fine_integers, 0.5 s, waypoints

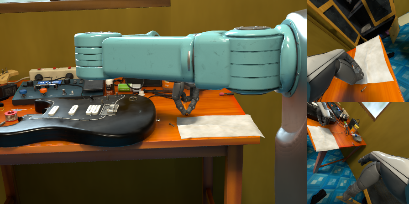R 520 -120 200, 0 0 -100, 91 42 0, 96, tips 15 -12 123, 21 106 124, 4 106 125. L 585 304 53, 0 -1 -100, -47 88 -1, 0, tips 16 -38 121, 17 -54 122, 7 -43 72. Camera -482 396 453, 94 0 -33, -1 -100 -4
51991,-12024,19987,16836,26481,9,9600,1501,-1200,12308,2122,10561,12426,404,10631,12533,58524,30424,5284,7686,-30436,115,0,1628,-3831,12112,1708,-5351,12182,674,-4326,7202

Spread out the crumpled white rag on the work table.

51990,-12009,19988,16836,26483,8,9600,1500,-1198,12309,2123,10560,12426,403,10630,12534,58414,30072,5094,1856,-31309,139,1201,1518,-2775,12436,1477,-6625,12503,573,-4327,7452
